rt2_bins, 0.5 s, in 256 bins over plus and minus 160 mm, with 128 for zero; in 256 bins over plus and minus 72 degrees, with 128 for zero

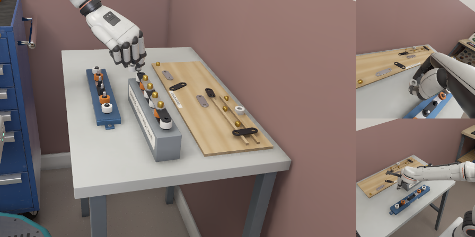R 577 127 941, 26 20 -94, 64 -77 1, 12, tips 21 43 177, 22 87 178, 9 64 89, -14 60 80, -31 59 72. Base. Camera 373 -928 1392, 28 81 -51, 96 -28 8

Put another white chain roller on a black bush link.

0 56 123 126 128 128 128 255 128 128 128 128 128 128 128 128 128 128 128 128 128 128 128 128 128 128
